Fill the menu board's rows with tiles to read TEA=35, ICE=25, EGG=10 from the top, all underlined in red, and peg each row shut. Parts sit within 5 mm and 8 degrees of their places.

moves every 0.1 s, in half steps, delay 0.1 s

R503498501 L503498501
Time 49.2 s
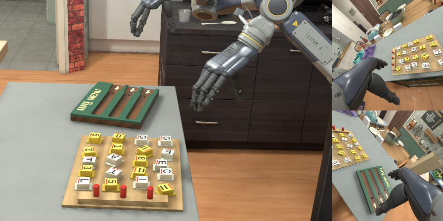C525 R500620650500600500409500458096t515488623i521606624m504606625r487607622l472604602e544615721 L538625536500600500591500542096t515512623i521394624m504394625r487393622l472396602e619619517

Rm500498500
Ri498500500m500481499r500489501l500498501
Ri496500500m500456485r500458494l502476507
Ri495500500m502445462r502437467l506446496
Rm502459456r503449447l507439468
Ri498500500m502482469r502477457l505461455
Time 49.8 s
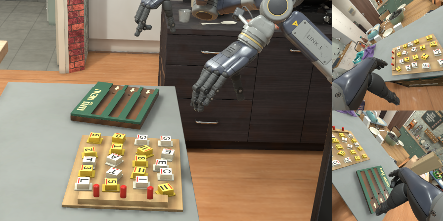C525 R500620650500600500409500458075t515488623i517605624m505553599r488550603l476563606e544615721 L538625536500600500591500542096t515512623i521394624m504394625r487393622l472396602e619619517

Rl501489465
Rm500499494r500500496l500500486
Rm500500495r500500498l500502495
R503494501r500500498l500501497 L503494501
R503482501r500500498e499484498 L503482501e498484501
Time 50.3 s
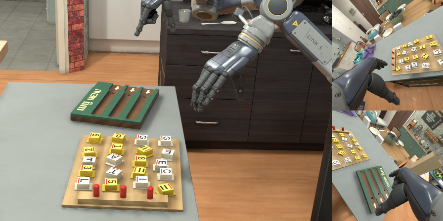C525 R500620650500600500409500458071t515488623i516605624m506543575r490540570l478539562e544615721 L538625536500600500591500542096t515512623i521394624m504394625r487393622l472396602e619619517

R503472501r500500498l501500498e500472500 L503474501e500472500
R503474501r500500498e500474500 L503476501e501474502
L503488501
Rr500501499
Rr500501499
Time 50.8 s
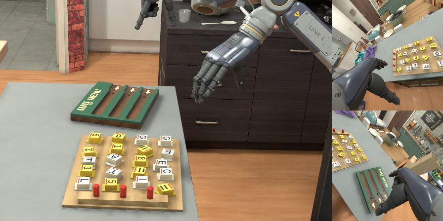C525 R501615650500600500409500458071t515488623i515605624m506543574r490540567l479539560e544610721 L538620536500600500591500542096t515512623i521394624m504394625r487393622l472396602e619614517

hold
hold
hold
B505503496
B515509487
B526515477
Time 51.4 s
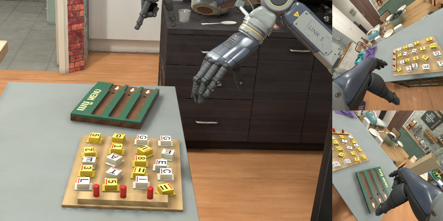C525 R500615650500600500409500458071t515488623i515605624m506543574r490540566l479539560e544610721 L538620536500600500591500542096t515512623i521394624m504394625r487393622l472396602e618614516

B535521469
B543525463
B549527459
B551528456
R502498503 B550528456
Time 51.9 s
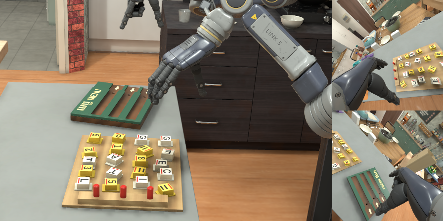C525 R488615648500600500405500469071t515488623i515605624m506543574r490540566l479539560e540610713 L511620530500600500595500530096t515512623i521394624m504394625r487393622l472396602e589614501

B546526459
B541523464
B534519471
B524514479
B513508488
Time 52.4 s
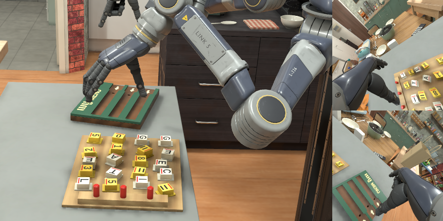C525 R474615648500600500401500484071t515488623i515605624m506543574r490540566l479539560e536610705 L479620528500600500599499516096t515512623i521394624m504394625r487393622l472396602e552614488

hold
hold
hold
hold
hold
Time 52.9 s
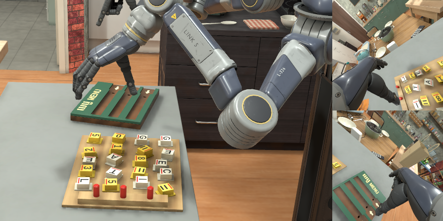C525 R473615649500600500401500486071t515488623i515605624m506543574r490540566l479539560e535610705 L476619529500600500599500514096t515512623i521394624m504394625r487393622l472396602e547614487

hold
hold
hold
hold
hold
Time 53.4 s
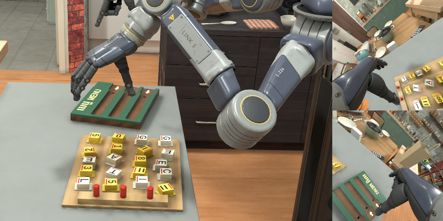C525 R472615649500600500401500486071t515488623i515605624m506543574r490540566l479539560e535610704 L475620529500600500599500514096t515512623i521394624m504394625r487393622l472396602e547614487

R501504487500496500500t500507502i500493502 L506500491
R503512472500494500500t500512501i500489501 L512500478
R505522449500488500500t500511501i500489501 L521498460
R508532428501482502500t500511500i500488500 L529498443
R510540410501476502500t500510500i500488500e472518468 L537500428
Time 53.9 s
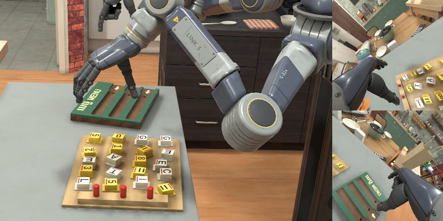C525 R472618643500600500402500481055t515499625i516594625m506543574r490540566l479539560e533612702 L477620524500600500599500514096t515512623i521394624m504394625r487393622l472396602e550615485

R510544398498474501500t500512500i500488500e469518463 L543500419
R509548394498472501500t500511500i500488500e466520455 L543498417
R507548395500472500500t500510500i500489500e465520454 L542498418
R508548396500472500500t500510500i500495500e466518448 L543498419
R508548396498474501500t500503500e468518447 L543498419
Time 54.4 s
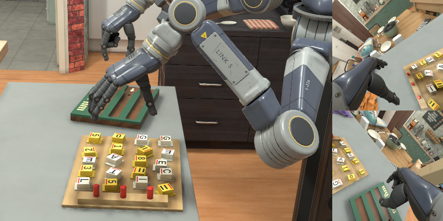C525 R475631615500600500410500457030t515514625i516576626m506543574r490540566l479539560e524617691 L488620502500600500599500514096t515512623i521394624m504394625r487393622l472396602e566620479

R508548396498474501500t500507499i500490498m500500499r500500499l500500499e470518443 L543500419
R507546397498472501500t500501500i499497500m500500501l500499500e470514440 L543500419
R510546398498472501500t500508499i500493499m501500500e474512438 L543498419
R510548398498474501500t501518496i502485496m500500497r500500497l500500498e474510435 L543498419
R507548397498474501500t499500500i500502500m500501500r500500501l500501500e478508433 L541498420
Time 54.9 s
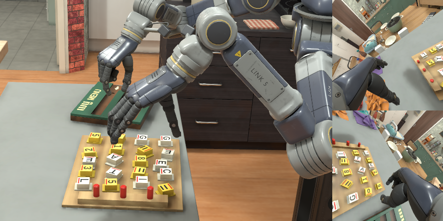C525 R477645585500600500424500435019t515522624i515570625m506543574r490540566l479539559e515620674 L500620479500600500599500514096t515512623i521394624m504394625r487393622l472396602e581622476

R507548397498472501500t500494501m500500501r500500501l500500501e480506429 L541498420
R508546399498472501500m500500502e483504427 L541498420
R508544399498474501500e487502422 L541498420
R506542400498474501500e491500420 L539498429
R506540407497476502500e494498422 L534498442
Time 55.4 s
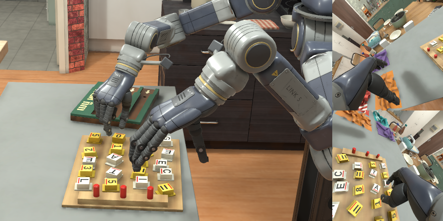C525 R479658556500600500444500417020t515522624i515571625m506543574r490540566l478539560e510621654 L511620456500600500599500514096t515512623i521394624m504394625r487393622l472396602e591621475

R504536426497480502500 L522498461
R503532446497484499500 L513496477
R502524470497492499500 L509496492
R501516490
R500506500498500501500 L502498503
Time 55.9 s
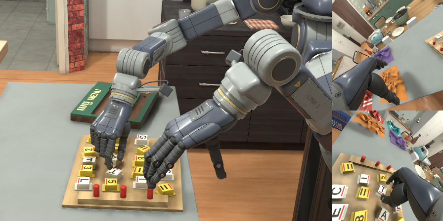C525 R480668537500600499459499409020t515522624i515572625m506543574r490540566l478539560e510621638 L516620445500600500599500514096t515512623i521394624m504394625r487393622l472396602e593619474

hold
hold
hold
R502498503
R503496505 L503496505
hold
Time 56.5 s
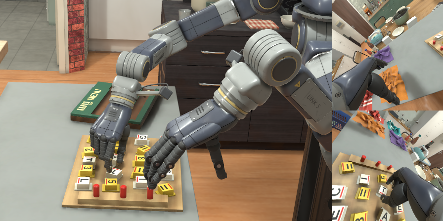C525 R480669537500600498459498409020t515522624i515572625m506543574r490540566l478539560e510622637 L516620446500600500599500514096t515512623i521394624m504394625r487393622l472396602e593619474

hold
hold
R499510503
R499522503500498500500
R501522504
R502518503t500505500i500497500
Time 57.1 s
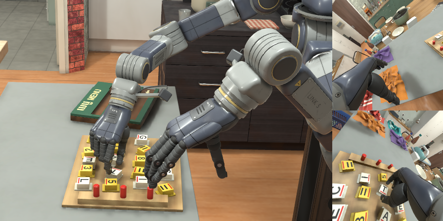C525 R480672537500600499460499408020t515522624i515572625m506543574r490540566l478539560e511623638 L517620446500600500599500514096t515512623i521394624m504394625r487393622l472396602e593619474

R501512502t500506500
Rt500506500i500496500
R501500502t500504500i500496500
hold
Rt500503499i500498499
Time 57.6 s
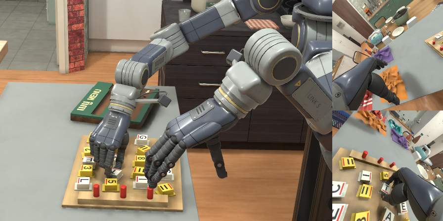C525 R480675537500600499460498408013t515527625i515568625m506543574r490540566l478539560e512624637 L517620446500600500599500514096t515512623i521394624m504394625r487393622l472396602e593619474

Rt500508497i501493498m500500498r500500498l501501498
R502496503t501513496i502488497m500500497r500500497
R502478503t501513496i502487497m500500497l501500497
R502456503t501512497m500500497r500500497l501500497
R502440513500504500500i501488497m500500497r500500497e486474512
R501436531500508500500m500500497r500500497l500500498e485474524
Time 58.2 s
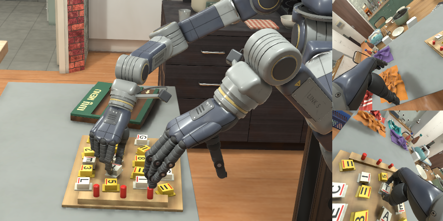C525 R480670537500600498460498408011t515529624i516567625m506544570r490540563l479539557e511623638 L517620446500600500599500514096t515512623i521394624m504394625r487393622l472396602e593619474

R499452556500514500500m500500497r500500497l500500498e492490546
R497474579500522500500e501506564
R495484599500526500500m500500497r500501497l500501498
R498488609500530500500
R498490614502532499500
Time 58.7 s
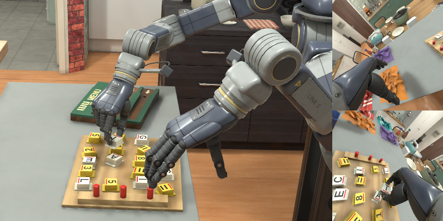C525 R479659554499600498445498416011t515529624i516567625m507544566r490540559l479540553e510622653 L517620446500600500599500514096t515512623i521394624m504394625r487393622l472396602e593619474

R496492615502530499500m500501498r500501498l500501498e533516579
R495494613502530499500e537512578
R496494615502532499500e543514572
R496496615502532499500r499502499e549518568
R496498615503530501500e553516563
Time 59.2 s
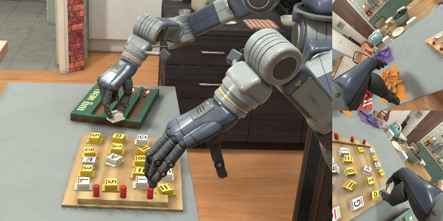C525 R477657585499600498423498437011t515529624i516567625m507545563r490541556l478541551e521627676 L517620446500600500599500514096t515512623i521394624m504394625r487393622l472396602e593619474

R495498613501530502500e557512561
R495498613500532500500
R496502615502532499500
R496502615502530499500
R495502613502530499500e561506539
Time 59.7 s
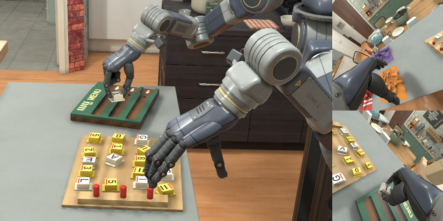C525 R475657617498600499407498463011t515529624i516567625m507545563r490543556l478541551e538632692 L517620446500600500599500514096t515512623i521394624m504394625r487393622l472396602e593619474

R495504613500530500500e561502534
R495506613500532500500e561504527
R495508613502532499500e556506520
R495508613502530499500e551504516
R497510612500530500500e549504513
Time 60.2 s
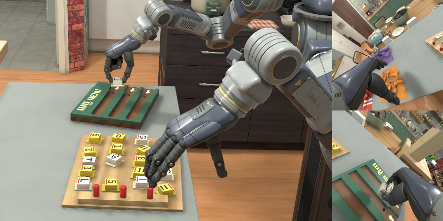C525 R473658648498600500400498492011t515529624i516567625m507545563r490543556l478541551e555634701 L517620446500600500599500514096t515512623i521394624m504394625r487393622l472396602e593619474

R498518602500528500500e543506508 L501498502
R497526590500526500500e534508501
R498534566503518501500
R499538542503512501500
R502530521
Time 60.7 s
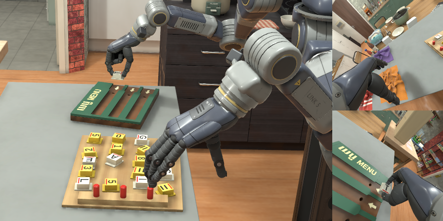C525 R472665674499600500401498516011t515529624i516567625m507545563r490543556l478541551e567636702 L517620446500600500599500514096t515512623i521394624m504394625r487393622l472396602e593619474

R502520506
R502510499
hold
hold
hold
hold
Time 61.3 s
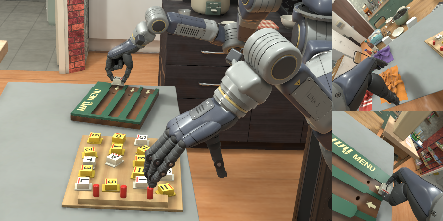C525 R472670677499600501402498519011t515529624i516567625m507545563r490543556l478541551e569639700 L517620446500600500599500514096t515512623i521394624m504394625r487393622l472396602e593619474

hold
R503500501
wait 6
R501502497498502501500
R499506496
R501508497497502499500
R502508499
R503506498500500500500
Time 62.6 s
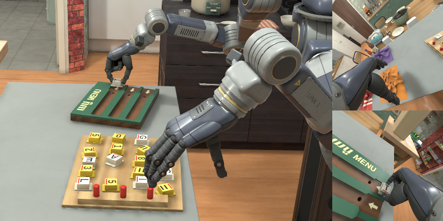C525 R472671676498600500402498520011t515529624i516567625m507545563r490543556l478541551e569640700 L517620446500600500599500514096t515512623i521394624m504394625r487393622l472396602e593619474

R504504495t502512497
R502502489
R501502483
R497500478
R495500474
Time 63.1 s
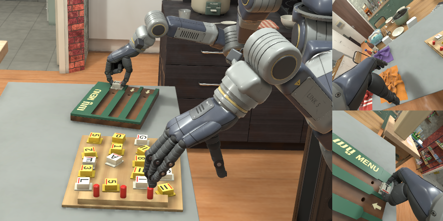C525 R472672673498600500402498520011t515530624i516567625m507545563r490543556l478541551e569641698 L516620446500600500599500514096t515512623i521394624m504394625r487393622l472396602e593619474

R495500477
R496500483t501509498i501490498
R500500488t500503499i500497499e491496501
R501498494t499499500i500501500
Rt499498500i500502500
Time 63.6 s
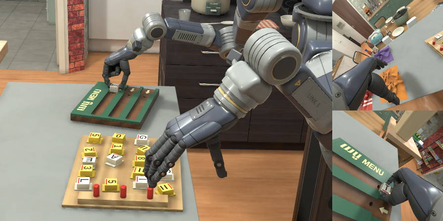C525 R470672668499600500402499520012t516529624i515567625m507545563r490543556l478541551e565641697 L517620446500600500599500514096t515512623i521394624m504394625r487393622l472396602e593619474

Rt500497500i501503500
R501500502
Rt500497500i500502500m500500501r500499501l500500501
Rt500497500i499500500m500499505r500498504l500499503
Rt500497500i499500500m500500506l501497504
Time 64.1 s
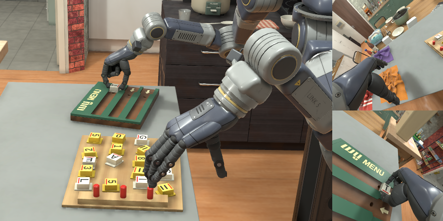C525 R470672667498600500402499520017t515525624i516571625m507545563r490543556l478541551e565641697 L517620446500600500599500514096t515512623i521394624m504394625r487393622l472396602e593619474

R503492501m500500506r500499507l501498505
R503478501i500501500m500500506r500499505l501500503
R504466492500496500500m500500502r500500504l500500502
R511458476500490500500m500500502r500500502l500500502
R520462454500480500500m500500502r500500502
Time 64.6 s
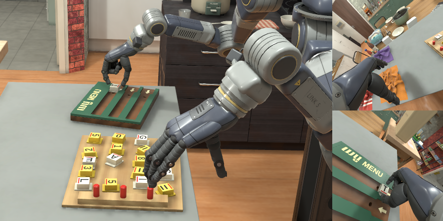C525 R470668666499600500402499519020t515522624i515572625m507544572r490540564l479539557e564640698 L517620446500600500599500514096t515512623i521394624m504394625r487393622l472396602e593619474

R530474430500468500500l501500502e491490508
R538484413500460500500e492492505
R542488403500456500500r500500501e486498500
R543492395500454500500e478498495
R543494395499454498500e470496494
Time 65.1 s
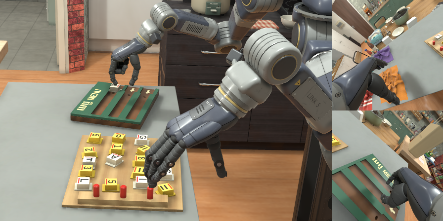C525 R479661646498600500401498488020t515522624i515572625m507544574r490540566l479539559e560638700 L517620446500600500599500514096t515512623i521394624m504394625r487393622l472396602e593619474

R543494395497454499500e465496490
R545496397498454501500e457498485
R545498397500454500500e449496481
R545500397499454498500e442494474
R543502398499454498500e440494467
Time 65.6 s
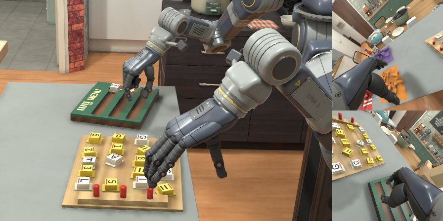C525 R491660616499600499416499446020t515522624i515572625m507544574r490540566l479539559e549636696 L517620446500600500599500514096t515512623i521394624m504394625r487393622l472396602e593619474

R542502396498454501500e438494460
R543504395498454501500e435492452
R545506397497454499500
R544510399497454499500
R541516402498456501500
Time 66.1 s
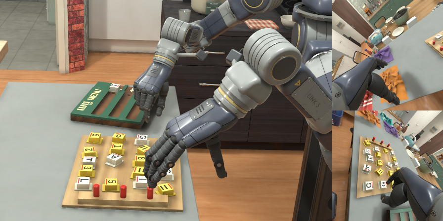C525 R503662587500600499448499415020t515522624i515572625m507544574r490540566l479539559e531634683 L516620446500600500599500514096t515512623i521394624m504394625r487393622l472396602e593619474

R537522414500462500500
R528528434500470500500e468494452
R519526459497480499500
R510518482497490499500
R504510495
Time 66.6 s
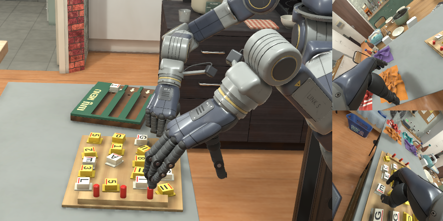C525 R512668565500600499478499402020t515522624i515572625m507544574r490540566l479539559e521633668 L517620446500600500599500514096t515512623i521394624m504394625r487393622l472396602e593619474

R503504501
hold
hold
hold
hold
R501500504
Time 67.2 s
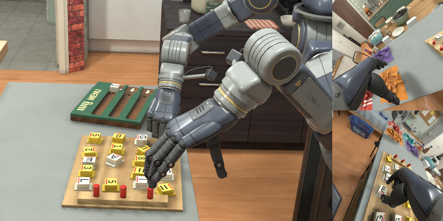C525 R512669564501600498479499402020t515522624i515572625m507544574r490540566l479539559e521634667 L517620446500600500599500514096t515512623i521394624m504394625r487393622l472396602e593619474

hold
hold
R502498503
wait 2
R501508502499498503500
R503518501
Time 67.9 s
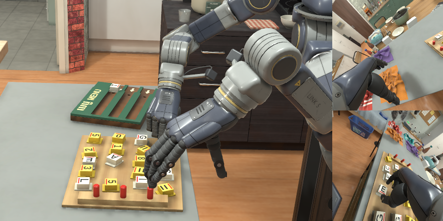C525 R512670565500600498480498402020t515522624i515572625m507544574r490540566l479539559e521634668 L517620446500600500599500514096t515512623i521394624m504394625r487393622l472396602e593619474

R503522501
R501518502t500503500i500497500
R501512502t500504500i500496500
R501506502
Rt500503500i500496500
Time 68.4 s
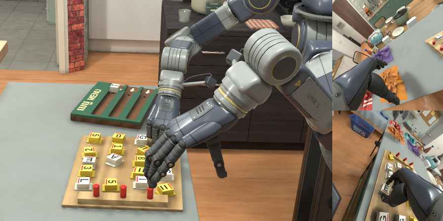C525 R512675564500600498480498402016t515525624i515569625m507544574r490540566l479539559e523636668 L517620446500600500599500514096t515512623i521394624m504394625r487393622l472396602e593619474

Rt500503500i500496500
hold
hold
R502478503t500507498i501493498m500500498r500500498l500500499
R502456503t501512497i502488497m500500497r500500497l500500497
R499440513500504500500t501513496i502487496m500500497l501500497
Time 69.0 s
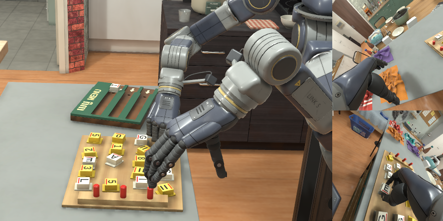C525 R512671565499600498480498402012t515527624i515566625m507544573r490540565l479539559e523635668 L517620446500600500599500514096t515512623i521394624m504394625r487393622l472396602e593619474

R493436529500512500500t501513497m500500497r500500497e485474514
R483452554500522500500i501487497m500500497r500500497l501501498e504484538
R474474577500530500500m500500497l500500498
R467486596500536500500m500500497r500500497l500500498
R466490608502542499500i502487496m500500497l500500498
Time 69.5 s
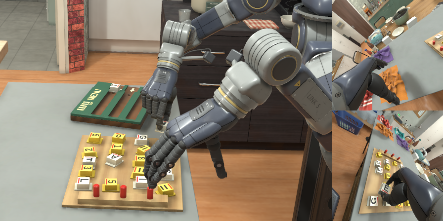C525 R507660578499600498462498408011t515528624i515566625m507544568r490540561l479539555e524632676 L516620446500600500599500514096t515512623i521394624m504394625r487393622l472396602e593619474

R464492612502544499500e566506567
R463492611500544500500m500500497r500501497l500501498e567502561
R463494611500544500500e568504553
R461496612502544499500e567504544
R462498613502544499500m500501499r500501499l500501499e565502534
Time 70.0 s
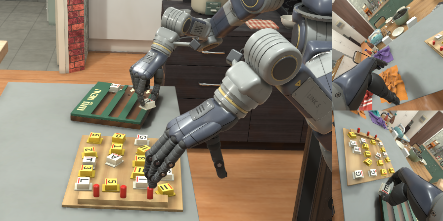C525 R496658609499600498427498432011t515528624i515566625m507544564r490541557l478540552e543634694 L517620446500600500599500514096t515512623i521394624m504394625r487393622l472396602e593619474

R463498611501544502500e562502529
R463500611501544502500
R463502611502544499500r499501499l500501500
R463504611502544499500
R463506611500544500500e533498510
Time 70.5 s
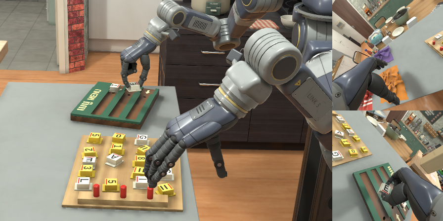C525 R485658640499600499405499468012t515528624i515566625m507545563r490542556l478542551e560635701 L517620446500600500599500514096t515512623i521394624m504394625r487393622l472396602e593619474

R463508611501544502500e525496510
R463510611503542501500
R466516601500540500500
R472526588500536500500
R480534564501526502500
